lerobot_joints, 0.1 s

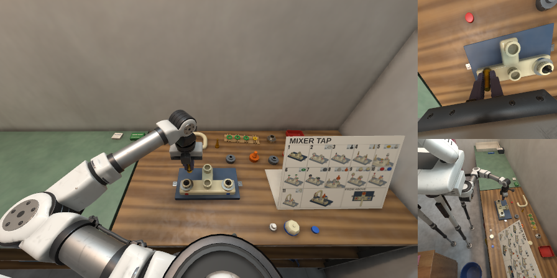R joints -88 87 85 126 91 96 131, 597 166 928, 1 0 -100, 20 -98 0, 13. Torso joints 652. Base. Head 11 45. Camera 250 16 1447, 70 14 -70, 20 -98 0
{"j1.pos": -87.5, "j2.pos": 86.6, "j3.pos": 85.2, "j4.pos": 125.7, "j5.pos": 90.5, "j6.pos": 95.5, "j7.pos": 130.7, "grip.pos": 12, "t1.pos": 652.3, "forward.pos": 0.0, "left.pos": 0.0, "turn_left.pos": 0.0, "pan.pos": 11.3, "tilt.pos": 44.6}

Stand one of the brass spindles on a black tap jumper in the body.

{"j1.pos": -92.7, "j2.pos": 86.8, "j3.pos": 84.4, "j4.pos": 130.8, "j5.pos": 88.8, "j6.pos": 96.3, "j7.pos": 130.7, "grip.pos": 0, "t1.pos": 652.2, "forward.pos": 0.0, "left.pos": 0.0, "turn_left.pos": 0.0, "pan.pos": 11.4, "tilt.pos": 44.6}
